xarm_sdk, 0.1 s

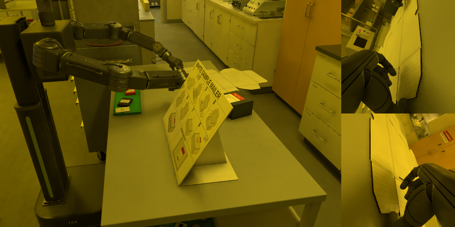R 725 -121 6, 42 4 -91, 43 87 23, 27, tips 12 11 91, 13 65 91, 5 37 62, -8 34 56, -17 33 50. L 687 202 6, 42 -1 -91, -49 84 -24, 27, tips 11 -11 91, 13 -65 91, 5 -37 62, -8 -34 55, -18 -32 50. Base. Camera 404 -1365 621, 12 86 -49, 99 -15 -2
right.set_servo_cartesian([725.3, -120.7, 5.7, 165.5, 20.4, 148.3])
right.set_gripper_position(288)
right.move_thumb(11.5, 11.2, 91.1)
right.move_index(13.3, 65.4, 91.2)
right.move_middle(5.1, 36.7, 62.2)
right.move_ring(-8.3, 33.7, 55.7)
right.move_little(-17.5, 32.9, 49.9)
left.set_servo_cartesian([687.2, 201.7, 6.1, -165.2, 20.1, -144.4])
left.set_gripper_position(281)
left.move_thumb(11.5, -11.5, 91.3)
left.move_index(13.4, -64.9, 91.2)
left.move_middle(5.0, -36.6, 62.4)
left.move_ring(-8.5, -33.7, 55.5)
left.move_little(-18.3, -32.2, 50.4)
base.move(0.0, 0.0, 0.0)

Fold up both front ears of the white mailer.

right.set_servo_cartesian([711.3, -115.5, 12.0, 165.2, 20.2, 148.3])
right.set_gripper_position(270)
right.move_thumb(16.4, 12.5, 90.8)
right.move_index(13.3, 65.5, 91.3)
right.move_middle(4.9, 36.7, 62.8)
right.move_ring(-8.4, 34.0, 56.2)
right.move_little(-17.2, 33.0, 49.9)
left.set_servo_cartesian([676.3, 199.5, 12.3, -164.8, 19.9, -144.2])
left.set_gripper_position(268)
left.move_thumb(16.3, -13.0, 90.9)
left.move_index(13.2, -65.6, 90.5)
left.move_middle(5.0, -36.8, 62.9)
left.move_ring(-8.5, -34.0, 56.0)
left.move_little(-18.1, -32.2, 50.4)
base.move(0.1, 0.0, 0.0)
